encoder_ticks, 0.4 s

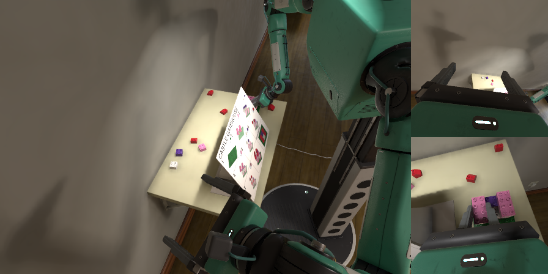R joints 18 67 -104 112 -34 -73 -42, 253 -427 79, 63 -30 -71, -43 -91 0, 30. L joints 20 42 29 114 -87 88 -7, 537 420 636, 65 -68 -34, -61 -73 30, 110. Torso joints 916. Base. Camera 491 637 1065, 1 -66 -75, -99 7 -8
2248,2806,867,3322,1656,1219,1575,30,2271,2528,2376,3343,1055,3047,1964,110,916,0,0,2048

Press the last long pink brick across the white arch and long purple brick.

2252,2798,872,3301,1663,1234,1577,20,2270,2528,2377,3343,1055,3047,1964,110,916,0,0,2048
